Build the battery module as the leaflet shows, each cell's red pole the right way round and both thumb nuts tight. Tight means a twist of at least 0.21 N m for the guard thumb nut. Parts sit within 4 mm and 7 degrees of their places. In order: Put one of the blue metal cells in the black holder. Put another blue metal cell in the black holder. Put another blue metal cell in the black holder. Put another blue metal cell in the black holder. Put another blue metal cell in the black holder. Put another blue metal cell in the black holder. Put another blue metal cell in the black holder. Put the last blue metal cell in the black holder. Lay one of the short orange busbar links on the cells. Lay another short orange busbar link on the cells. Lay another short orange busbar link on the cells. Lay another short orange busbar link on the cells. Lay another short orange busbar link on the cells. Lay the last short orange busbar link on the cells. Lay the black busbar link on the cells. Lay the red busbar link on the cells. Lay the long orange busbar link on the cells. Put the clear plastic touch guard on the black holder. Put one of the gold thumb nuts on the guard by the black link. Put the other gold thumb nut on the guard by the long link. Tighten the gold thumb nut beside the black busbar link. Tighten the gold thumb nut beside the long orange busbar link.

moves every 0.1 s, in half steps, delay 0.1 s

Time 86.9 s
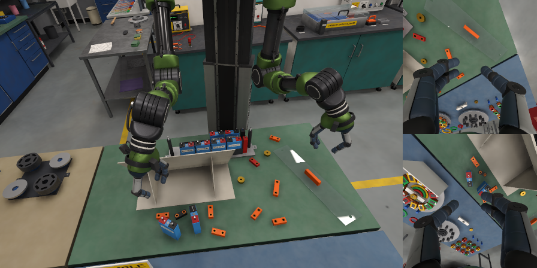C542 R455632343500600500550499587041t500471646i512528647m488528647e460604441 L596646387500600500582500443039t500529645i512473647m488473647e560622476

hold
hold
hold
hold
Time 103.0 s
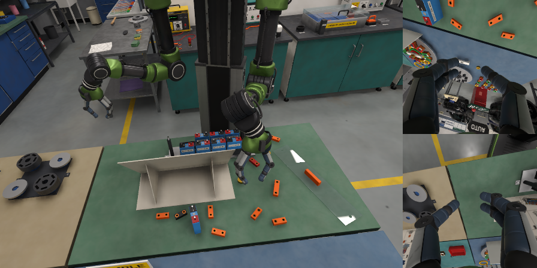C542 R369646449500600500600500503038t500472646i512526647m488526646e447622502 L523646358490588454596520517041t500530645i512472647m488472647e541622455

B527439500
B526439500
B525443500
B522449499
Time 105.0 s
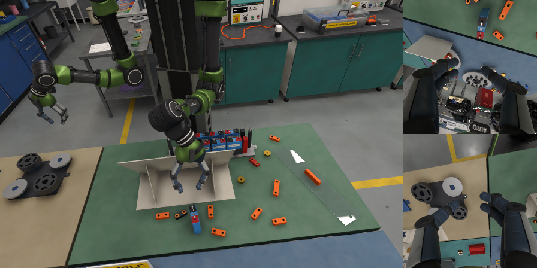C542 R326646444500600500600500503038t500472646i512526647m488526646e404622497 L480646353490588454597520517041t500530645i512472647m488472647e499622450

L498512501504500499500
L500528500509500498500
L500552500518500496500
L502574499526500495500
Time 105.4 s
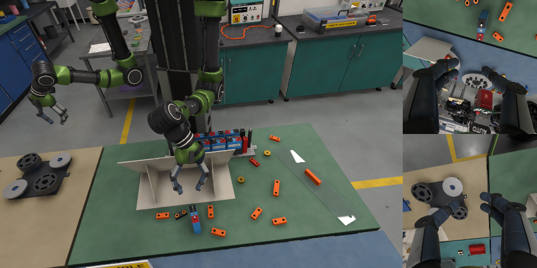C542 R326646444500600500600500503038t500472646i512526647m488526646e404622497 L479649353491590458597518518041t500530645i512472647m488472647e499622449

L500592497533500494500
L499604496538500493500
L499606496539500492500
L499602496541500491500
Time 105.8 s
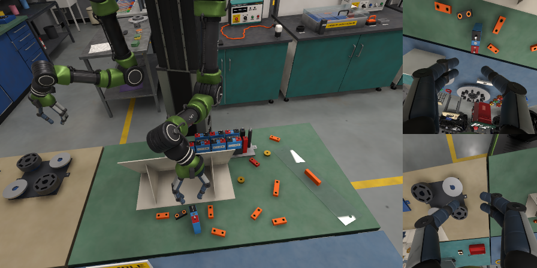C542 R326646444500600500600500503038t500472646i512526647m488526646e404622497 L479665352494597475597511520041t500530645i512472647m488472647e496621442

L499588496539500492500
L500570497537500492500
L500548500528500493500
L501528502522500496500
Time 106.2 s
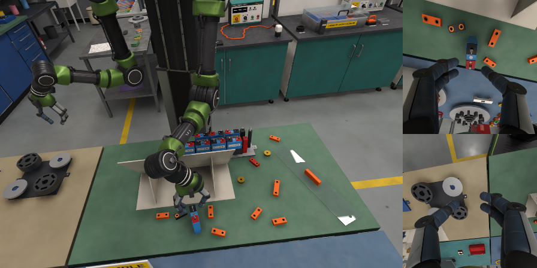C542 R326646444500600500600500503038t500472646i512526647m488526646e404622497 L479677352499600495598502522041t500530645i512472647m488472647e493618432

L501514502
hold
hold
hold
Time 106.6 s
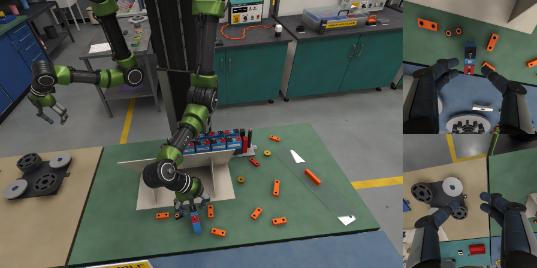C542 R326646444500600500600500503038t500472646i512526647m488526646e405622497 L479679352500600500598500522041t500530645i512472647m488472647e492617429

hold
L501508502
L501518502500496500500
L501532502
L501544502497494500500t500496500i500505500m500505500
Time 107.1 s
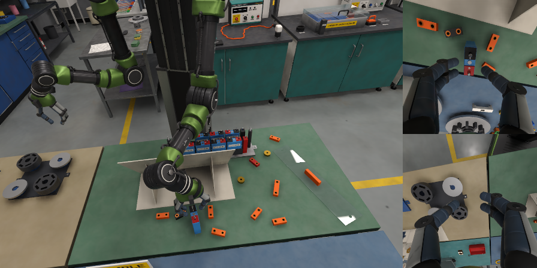C542 R326646444500600500600500503038t500472646i512526647m488526646e404622497 L479681352500600500597500523041t500530645i512472647m488472647e491617428

L501548502t500495500i500506500
L501548502m500505500
L501536502t500495500i500506500m500505500
L501524502t500496500i500506500m500505500
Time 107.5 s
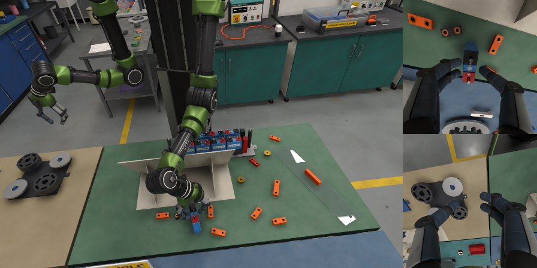C542 R326646444500600500600500503038t500472646i512526647m488526646e404622497 L479688352500600499597500525030t500524645i512478647m488477647e491616428

L501512502t500496500i500506500m500505500
Lt500496501i500501500m500506500
L501502502t500501500
Lt500494498i500507498m500505498
Lt500483492i500516494m500513494
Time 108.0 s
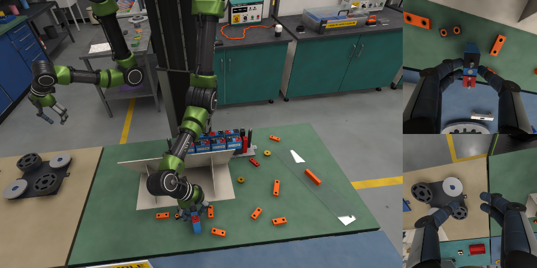C542 R326646444500600500600500503038t500472646i512526647m488526646e405622497 L479690352500600499597500525024t500522646i512481647m488482647e491616427

Lt500472487i500523491m500521491
L501498502t500471485i500523489m500522490
L501488502t500472486
L500476503500502500500i500524489m500523490
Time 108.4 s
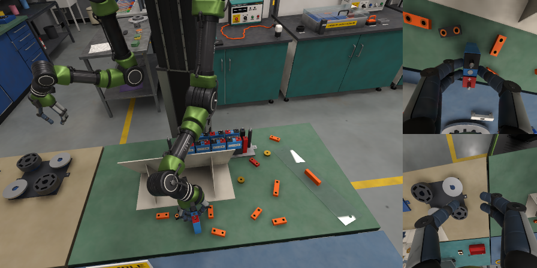C542 R326646444500600500600500503038t500472646i512526647m488526646e404622497 L479690352500600499597500525020t500519644i512483646m488482646e491616427

L498450507496508501500t500473487
L494424512491516502500
L492398519486526501500
L490384526483536501500
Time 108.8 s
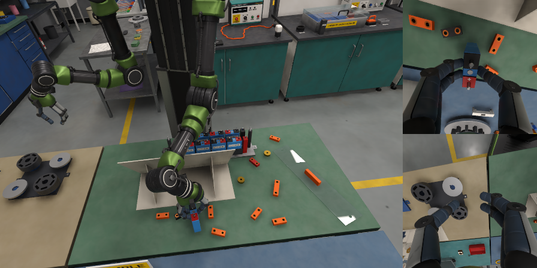C542 R326646444500600500600500503038t500472646i512526647m488526646e405622497 L479683352499600497598501520020t500519644i512483646m488482646e492618432

L485378532483544498500
L480378536485548497500
L478378540483550495500
L475378543483550495500
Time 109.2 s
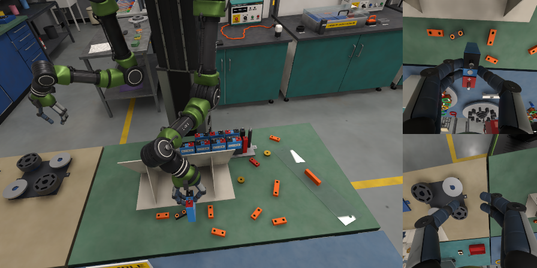C542 R326646444500600500600500503038t500472646i512526647m488526646e404622497 L476665356498599488600501498020t500519644i512483646m488483646e495621442

L474378548482550494500
L472378552484548492500
L469378557485548491500
L467380562486550488500
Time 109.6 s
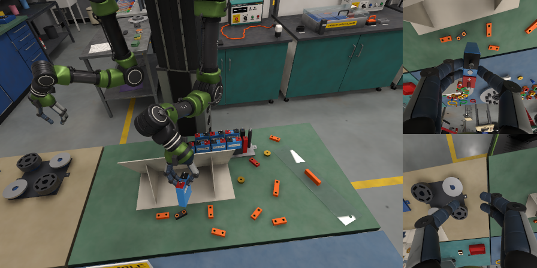C542 R326646444500600500600500503038t500472646i512526647m488526646e404622497 L472647363498598480596497472020t500519644i512483646m488482646e497622450

L467384564486550488500
L466388567486550488500
L465396576486548488500
L464408584487548487500
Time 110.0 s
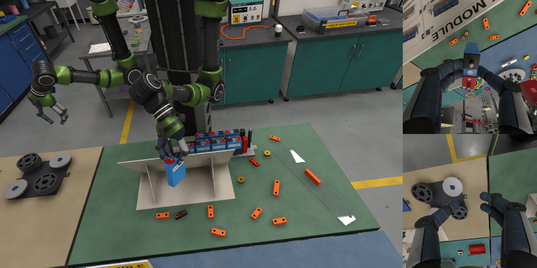C542 R326646444500600500600500503038t500472646i512526647m488526646e404622497 L466629372497596473585488449020t500519644i512483646m488482646e499622455

L461432599492548486500
L458458609495548487500
L461496619500546487500
L465526624505546486500
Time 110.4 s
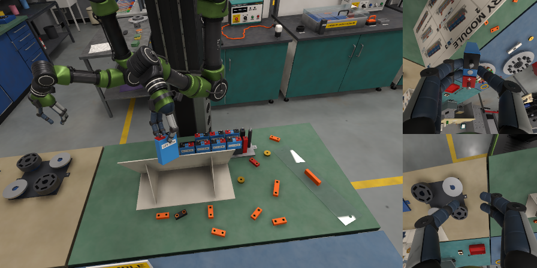C542 R326646444500600500600500503038t500472646i512526647m488526646e404622497 L460619387497595469568479430020t500519644i512483646m488482646e504623460

L478556627510542487500
L489574625516540488500
L503586624520538490500
L513588624521538491500
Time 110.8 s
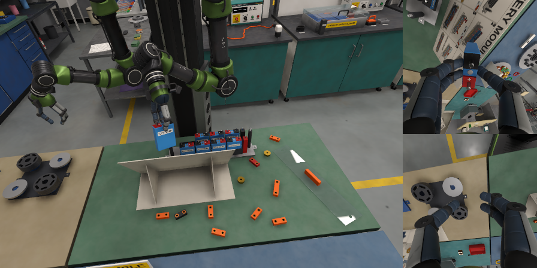C542 R326646444500600500600500503038t500472646i512526647m488526646e404622497 L456627406498597474549478416020t500519644i512483646m488482646e518621466

L523586627522536493500
L530582626522536493500
L536578630525534493500
L538576630523534494500
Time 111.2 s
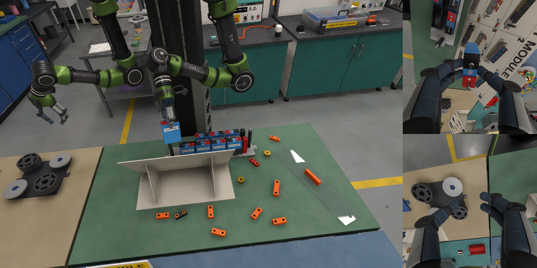C542 R326646444500600500600500503038t500472646i512526647m488526646e404622497 L459640425498599485531486406020t500519644i512483646m488482646e536616464

L539580624522530496500
L536582614520528497500
L530582591516520498500
L522574567513514497500
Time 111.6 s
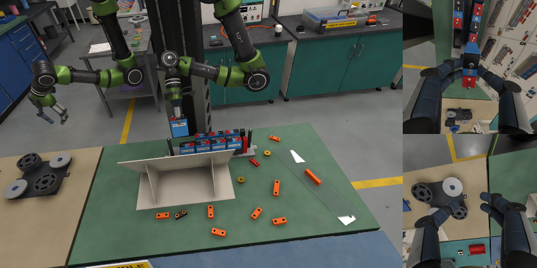C542 R326646444500600500600500503038t500472646i512526647m488526646e404622497 L464652443499600495515495401020t500519644i512483646m488482646e547611453

L513556543
L506536523
L503518510
L502508506
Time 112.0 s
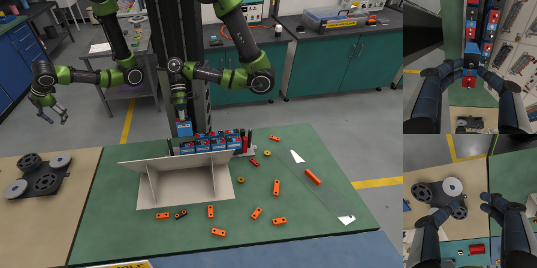C542 R326646444500600500600500503038t500472646i512526647m488526646e404622497 L466661450500600499510499401020t500519644i512483646m488482646e548610448

hold
hold
hold
L501502502
L501508502503500500500
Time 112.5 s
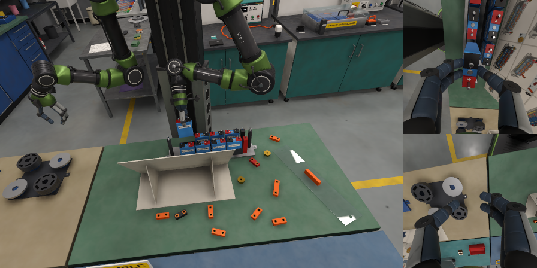C542 R326646444500600500600500503038t500472646i512526647m488526646e404622497 L467661450500600500510500401020t500519644i512483646m488482646e549610448

L501520502
L501534502
L500548503503500500500
L500556503
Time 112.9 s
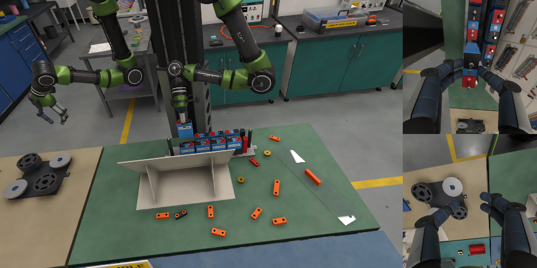C542 R326646444500600500600500503038t500472646i512526647m488526646e404622497 L467665450500600501510501401020t500519644i512483646m488482646e549610449

L500554503
L501546502
L501532502
L501520502
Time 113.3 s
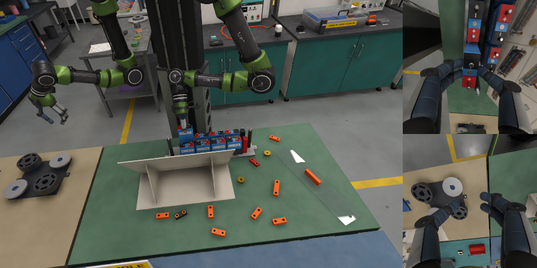C542 R326646444500600500600500503038t500472646i512526647m488526646e404622497 L467673450500600502510502401020t500519644i512483646m488482646e549610449

L501510502t500474488
hold
hold
hold
